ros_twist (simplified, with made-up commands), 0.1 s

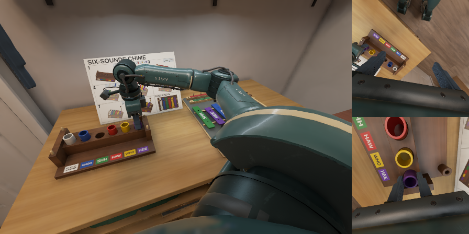R 477 -271 82, 0 1 -100, 87 -49 0, 30. L 352 -2 369, 0 0 -100, 0 100 0, 110. Base. Head -48 38. Camera 87 -64 442, 52 -59 -62, -75 -67 0

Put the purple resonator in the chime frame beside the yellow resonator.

right_twist: {linear: {x: 0.000, y: 0.000, z: 0.000}, angular: {x: 0.00, y: 0.00, z: 0.00}}
right_gripper: {position: 0.045}
left_twist: {linear: {x: 0.000, y: 0.000, z: 0.000}, angular: {x: 0.00, y: 0.00, z: 0.00}}
left_gripper: {position: 0.110}
cmd_vel: {linear: {x: 0.000, y: 0.000}, angular: {z: 0.00}}
head: {pan: 0.00, tilt: 0.00}
